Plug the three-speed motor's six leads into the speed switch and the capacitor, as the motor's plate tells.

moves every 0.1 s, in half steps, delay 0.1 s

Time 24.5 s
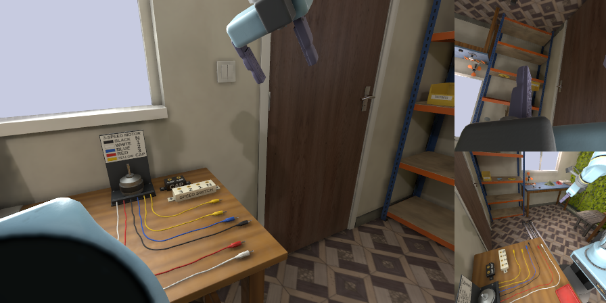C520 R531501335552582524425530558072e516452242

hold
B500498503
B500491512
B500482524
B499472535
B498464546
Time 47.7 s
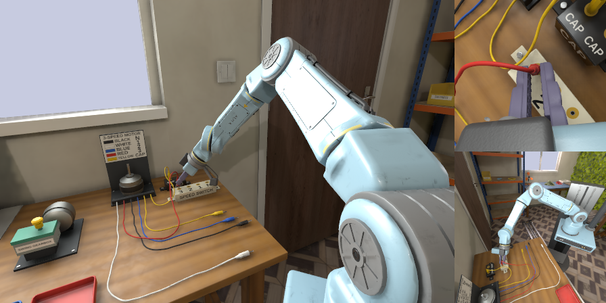C520 R459596429436577505508500600010e536502386

R498514499
R498516499
R498514499
R498518499
R498520499
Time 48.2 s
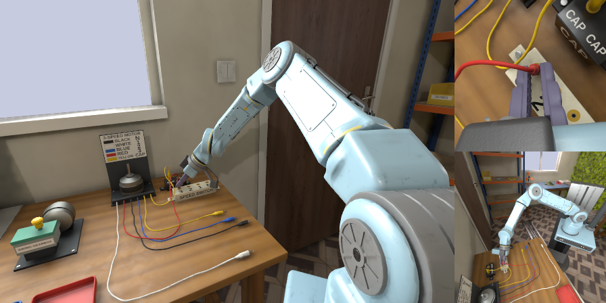C520 R459597430436576505508500600010e536504387

R498520499
R498520499
hold
hold
R498516499
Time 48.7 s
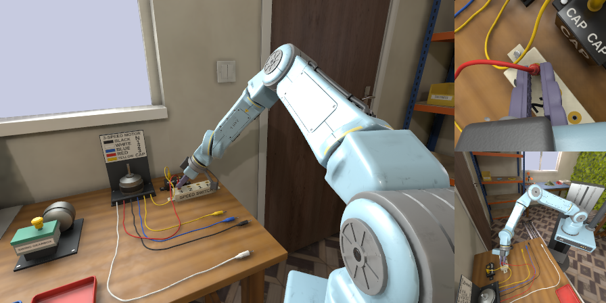C520 R459598430435576505508500600010e537505388

R498512499
R498508499
R498504499
R498500499
R498496499
hold
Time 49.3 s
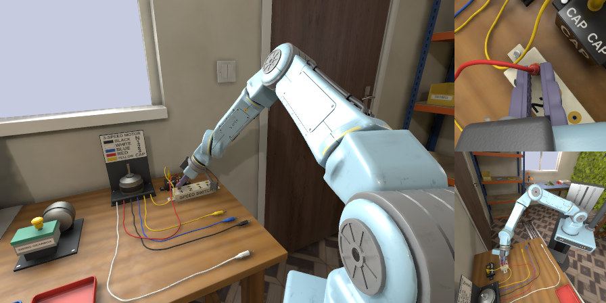C520 R459598430436577505508500600010e536504387

hold
R500500500
hold
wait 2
R500500500500500500510
hold
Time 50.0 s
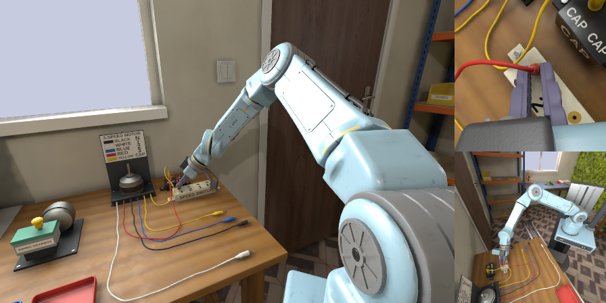C520 R459598430436577505508500600010e536504387

hold
hold
hold
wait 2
R503498499
R515486495
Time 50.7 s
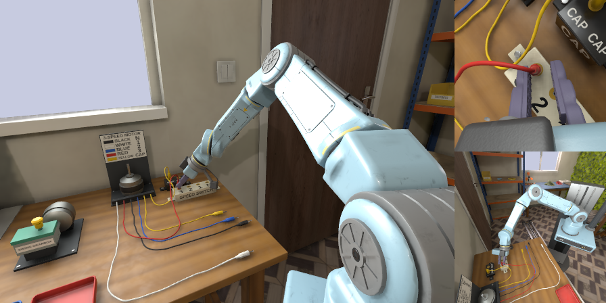C520 R458598429436577505508501600021e536504387

R528472490502500497500
R541464481504494479500
R547460475505490458500
R547462471506488447500
R549466468507486441500
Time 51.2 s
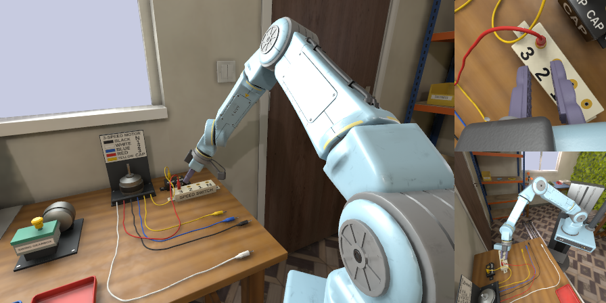C520 R468590425453588505503496600021e526486375

R550472463508486439500
R550476459510486437500
R550484456511486435500
R547492452511486435500
R544502450510486437500
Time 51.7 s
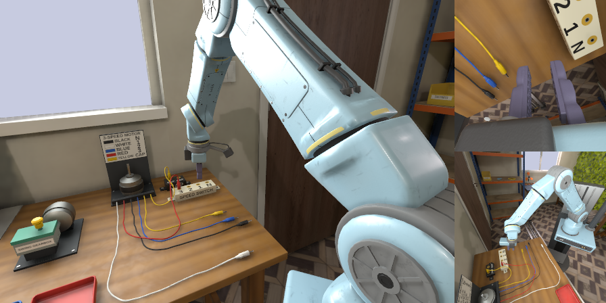C520 R482583414506599510486491599021e499476354

R544510450510486437500
R542520453510486437500
R538528456510486437500
R532538461508486439500e393582441
R527544470509486446500e405590448
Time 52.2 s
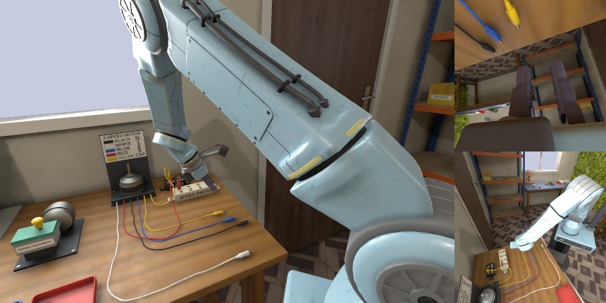C520 R493588401557579522470496595021e473488337

R517542480506492466500e436574471
R509536489503496485500
R504522498500498496500
hold
hold
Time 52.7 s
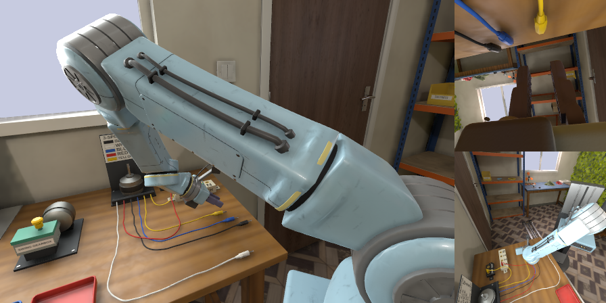C520 R496597398571565527464500593021e463499333

hold
R496518507500506500500
R491534513501510498500
R492540512501510498500
R495534504500508500500
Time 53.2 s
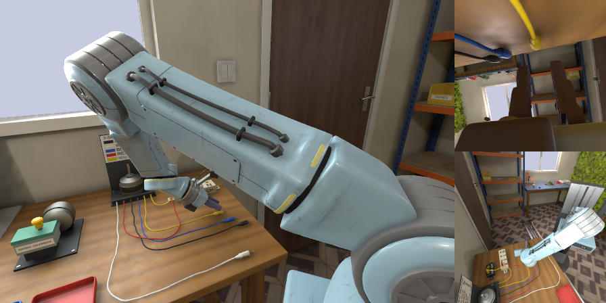C520 R495602400573564524469500595021e462506337

R498528503
R499520502
R500510500
R499504502
hold
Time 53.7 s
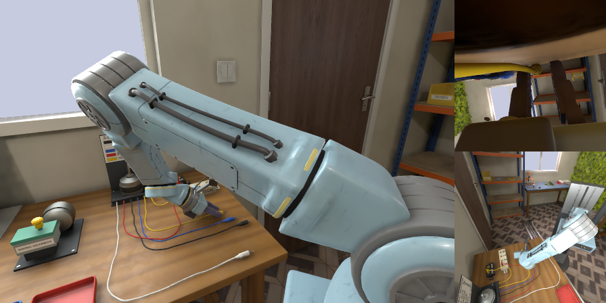C520 R495607400573564522471500596020e462510339

R499500502500500500489
hold
hold
hold
hold
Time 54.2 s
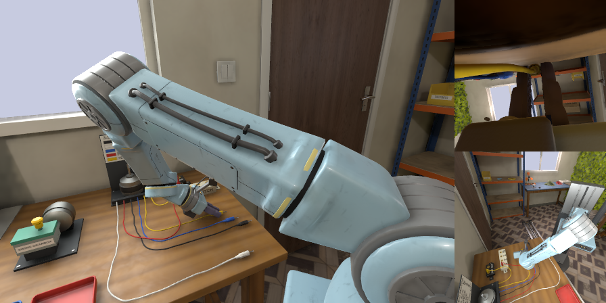C520 R495607400573564522471500596011e462510339

hold
R499480502499500502494
R497458505498502506494
R491440511498504522494
R485430519497508538500
R477428533494510551500
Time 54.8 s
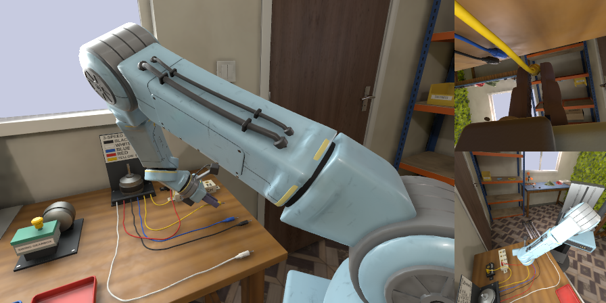C520 R493595403563576519474497597010e471494341

R465436547492510557500
R456446562493512559500
R450460570494512561500
R445474574494512561500
R442484575494512561500
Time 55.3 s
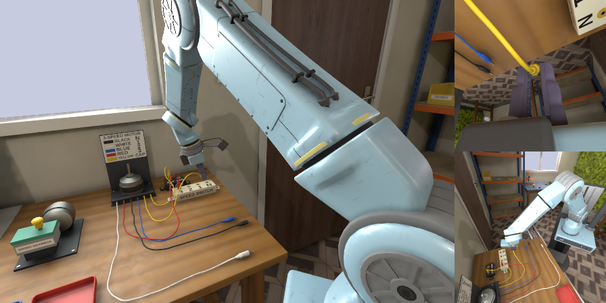C520 R481582419516598509488492599010e497480356

R441494576493510562500
R441504576493510562500
R441512576492512561500
R441518574493512559500
R444526569494512558500
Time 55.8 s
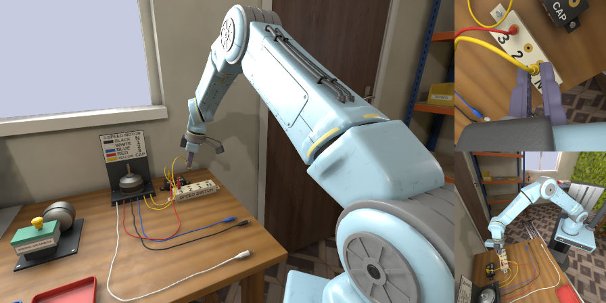C520 R465583440462592505501496600010e517492377

R449532560494510553500
R458536547497508538500
R468538532499506523500
R476538518500502512500
R486534507
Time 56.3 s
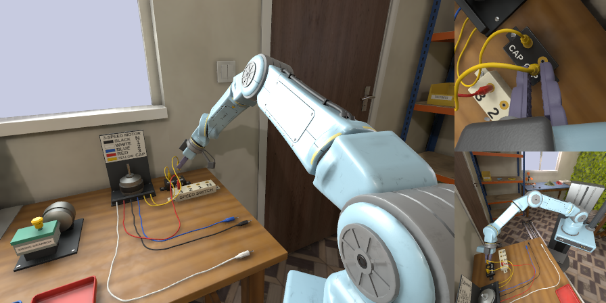C520 R455591451436577506508499600010e524512388

R492520502
hold
hold
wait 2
R499500502
R498502503
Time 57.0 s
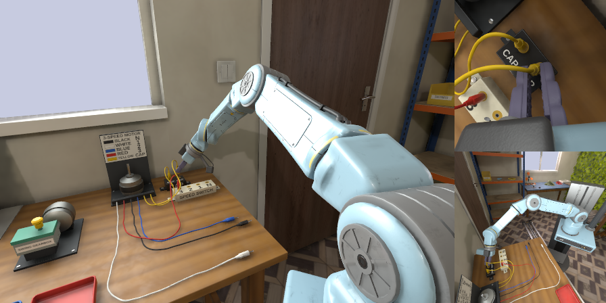C520 R454594452436577505508500600010e523514389

R498506503
R499508502
R500510500
R500512500
R500514500
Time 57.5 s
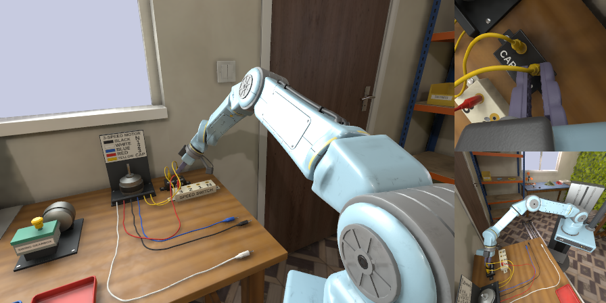C520 R454596452436577506508499600010e523516389

R498516499
R498514499
R498514499
R498518499
R498522499
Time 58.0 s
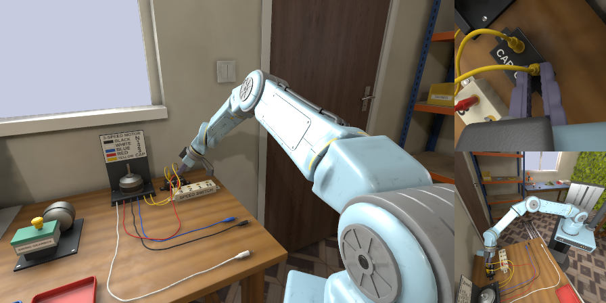C520 R454597452436576506508499600010e523518390

R498524499498500499500
R498526499
R498524499
hold
R498516499
R498512499
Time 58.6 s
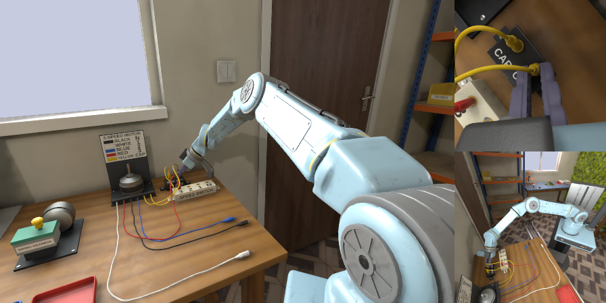C520 R454599452435576506508499600010e523519390

R498508499
R498504499
R498500499
R498496499
hold
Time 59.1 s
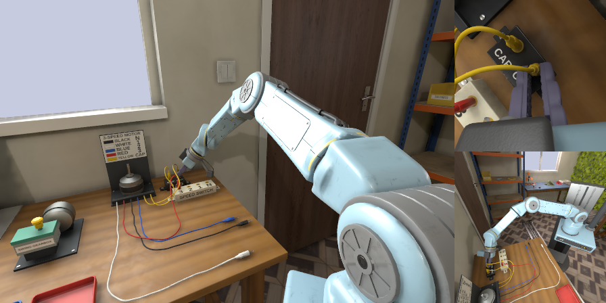C520 R454599452436577505508500600010e523518390

hold
R500500500
hold
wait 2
R500500500500500500510
hold
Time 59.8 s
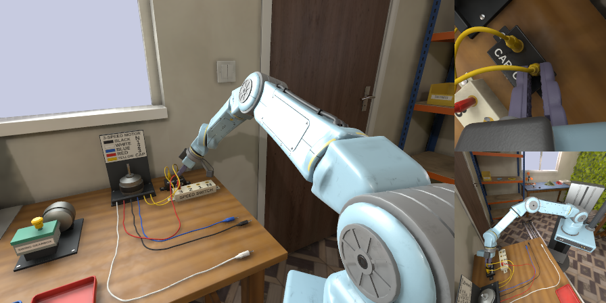C520 R454599452436577505508500600012e523518390

hold
hold
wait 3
R513486494
R529472485501500498500
R543460473501496487500
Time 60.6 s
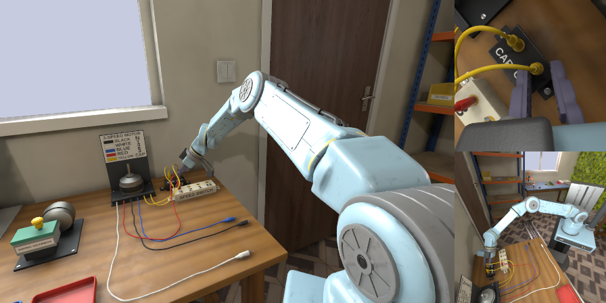C520 R456597451436577505508500600021e526514389

R553460463504494472500
R560458448506490457500
R564462437507486445500
R564470427508486439500
R563478421508486439500
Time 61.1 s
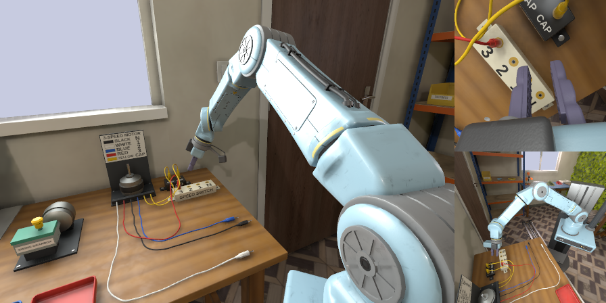C520 R471586438467594506499493600021e517488374

R561484420508486439500
R560490417508486439500
R557496415508486439500
R557502415510486437500
R556510417508486439500
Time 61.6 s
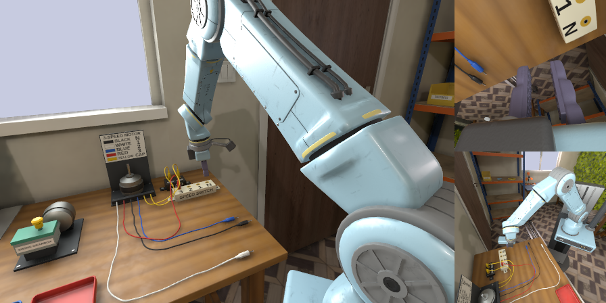C520 R488583415520597513481491598021e495477351

R554516416508486439500e396524414
R550524423509486442500e392544416
R543530430510486444500
R538534444508490455500
R529536459506492466500
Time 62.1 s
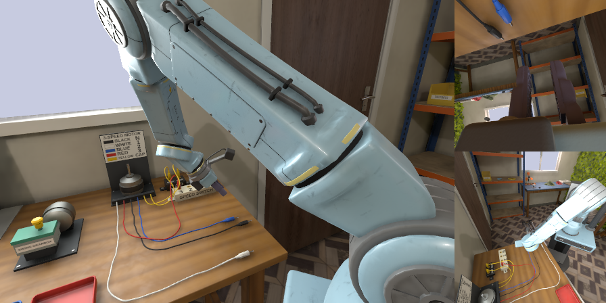C520 R501589395563573524466498594021e470488331

R517536473503494481500
R508534484501498491500
R506522494
R501508498
hold
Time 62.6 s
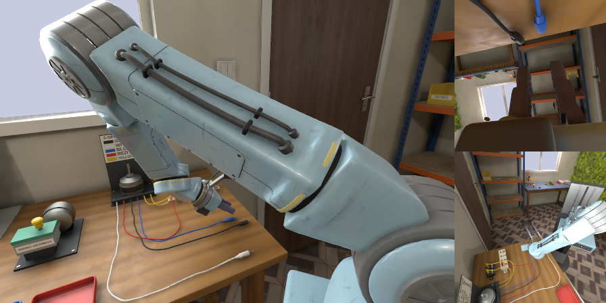C520 R505597389572564528464500593021e463497328

hold
R495518508
R491534513
R492538512
R496534507
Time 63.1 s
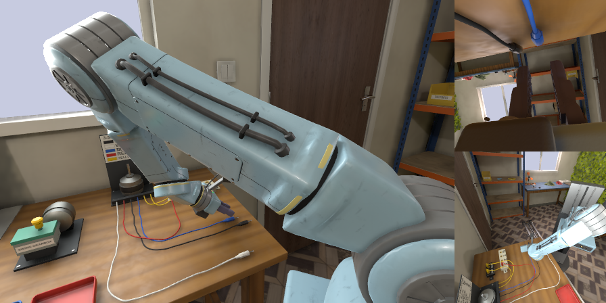C520 R504601391572564527464501593021e461502331

R498528503
R500522500
R500510500
R499504502
R499500502502500501489
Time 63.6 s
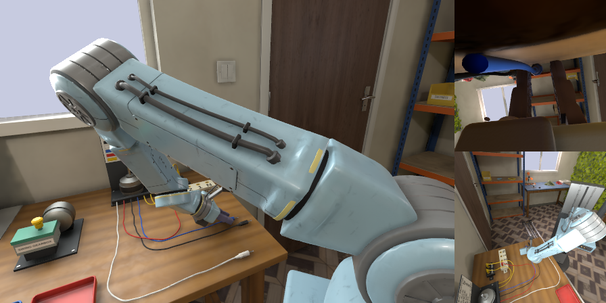C520 R503607392572564528464500593020e460506332

R499500502
hold
R501500503
hold
hold
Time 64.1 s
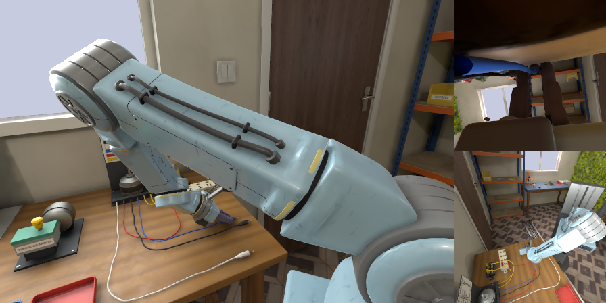C520 R503607392571564528464500593011e460506332

hold
R499480502499500502494
R496458502497502508494
R493442507497506524494
R490436512493510541500
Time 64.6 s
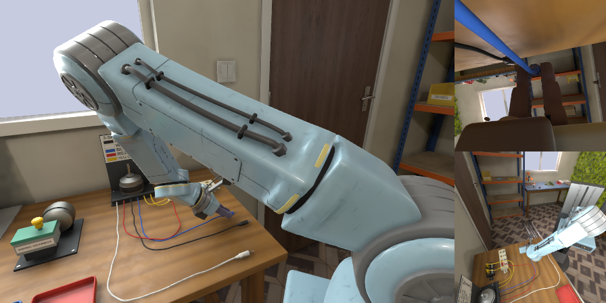C520 R502599393566571526466498594011e466496333

R483434522493512552500
R474436533492514557500
R465448544490512556500
R459458552491512558500
R454470556491514558500e604472557
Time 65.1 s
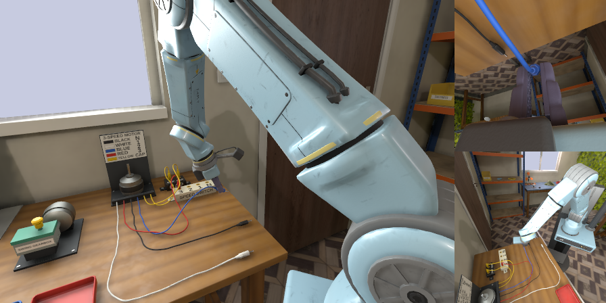C520 R494584403525596514480491597010e497471347

R452478560490514556500e594492561
R449490560490512556500e592508568
R449498560492512557500
R448508559491512558500
R447516561491512558500
